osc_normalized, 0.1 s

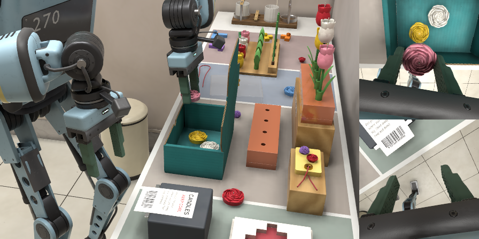R 523 -334 1022, 14 0 -99, 0 -100 0, 66. L 485 39 987, 15 1 -99, 16 -99 1, 46. Base. Camera 1031 -879 1547, -46 73 -51, 85 53 0

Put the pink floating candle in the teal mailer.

[0.000, 0.000, 0.000, 0.000, 0.000, 0.000, -0.19, 0.000, 0.000, 0.000, 0.000, 0.000, 0.000, 0.33, 0.009, -0.106, 0.028]
